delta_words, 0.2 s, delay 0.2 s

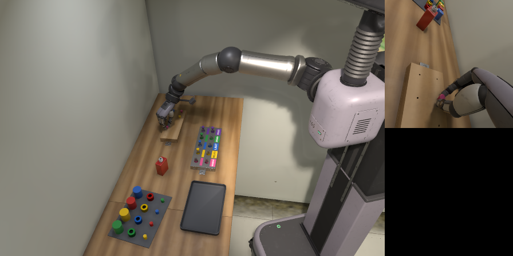R -163 850 989, -3 100 -3, -75 -5 -66, 1, tips 12 28 104, 13 48 106, 5 37 56, -8 34 50. Base. Camera 889, -4 66 75, 100 6 0

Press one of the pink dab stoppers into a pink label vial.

R up 19 close 1t500509497i501491497m500501498r500501498 B500500500
